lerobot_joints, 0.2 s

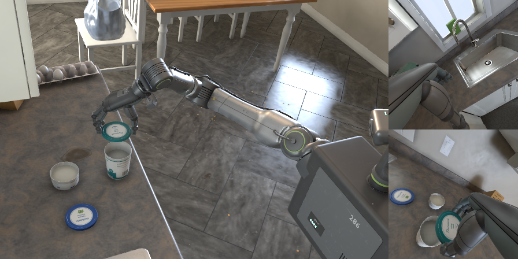R joints 37 75 109 61 -100 42, 599 -560 176, 2 -1 -100, 94 -34 2, 91, tips 18 2 148, 25 110 149, 4 111 149, -15 105 145, -33 107 130. L joints 23 136 124 119 -54 37, 442 405 329, 0 0 -100, -100 0 0, 114, tips 18 13 147, 25 -124 148, 5 -124 149, -15 -125 145, -33 -123 122. Torso joints 636. Camera 869 430 1073, -37 -66 -65, -91 39 12
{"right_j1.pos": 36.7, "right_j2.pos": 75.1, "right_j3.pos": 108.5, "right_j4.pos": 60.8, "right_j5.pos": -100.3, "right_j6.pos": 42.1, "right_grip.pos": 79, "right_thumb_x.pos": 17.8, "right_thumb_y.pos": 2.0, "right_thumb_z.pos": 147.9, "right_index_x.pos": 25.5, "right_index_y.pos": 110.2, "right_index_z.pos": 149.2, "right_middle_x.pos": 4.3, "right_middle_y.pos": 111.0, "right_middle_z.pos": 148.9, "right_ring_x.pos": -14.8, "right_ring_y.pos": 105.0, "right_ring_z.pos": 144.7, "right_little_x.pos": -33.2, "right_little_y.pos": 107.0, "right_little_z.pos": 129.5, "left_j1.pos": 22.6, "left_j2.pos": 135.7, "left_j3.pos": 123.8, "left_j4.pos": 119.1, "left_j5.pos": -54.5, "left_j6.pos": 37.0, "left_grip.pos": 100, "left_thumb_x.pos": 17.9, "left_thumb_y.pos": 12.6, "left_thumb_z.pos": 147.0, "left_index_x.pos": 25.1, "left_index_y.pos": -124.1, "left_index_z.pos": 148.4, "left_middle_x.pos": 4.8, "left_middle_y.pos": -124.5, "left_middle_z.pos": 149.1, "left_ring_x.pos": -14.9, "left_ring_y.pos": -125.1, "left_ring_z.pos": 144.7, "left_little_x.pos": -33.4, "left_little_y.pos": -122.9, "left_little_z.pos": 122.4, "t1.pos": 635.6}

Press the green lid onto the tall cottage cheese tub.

{"right_j1.pos": 38.7, "right_j2.pos": 72.0, "right_j3.pos": 112.1, "right_j4.pos": 59.7, "right_j5.pos": -105.0, "right_j6.pos": 45.1, "right_grip.pos": 67, "right_thumb_x.pos": 18.8, "right_thumb_y.pos": 18.0, "right_thumb_z.pos": 147.9, "right_index_x.pos": 23.5, "right_index_y.pos": 100.2, "right_index_z.pos": 149.2, "right_middle_x.pos": 4.4, "right_middle_y.pos": 105.7, "right_middle_z.pos": 148.8, "right_ring_x.pos": -14.8, "right_ring_y.pos": 104.9, "right_ring_z.pos": 144.7, "right_little_x.pos": -33.2, "right_little_y.pos": 107.0, "right_little_z.pos": 129.5, "left_j1.pos": 22.7, "left_j2.pos": 135.6, "left_j3.pos": 123.8, "left_j4.pos": 119.1, "left_j5.pos": -54.6, "left_j6.pos": 37.0, "left_grip.pos": 100, "left_thumb_x.pos": 17.9, "left_thumb_y.pos": 12.6, "left_thumb_z.pos": 147.0, "left_index_x.pos": 25.1, "left_index_y.pos": -124.1, "left_index_z.pos": 148.4, "left_middle_x.pos": 4.8, "left_middle_y.pos": -124.5, "left_middle_z.pos": 149.1, "left_ring_x.pos": -14.9, "left_ring_y.pos": -125.1, "left_ring_z.pos": 144.7, "left_little_x.pos": -33.4, "left_little_y.pos": -122.9, "left_little_z.pos": 122.4, "t1.pos": 635.6}
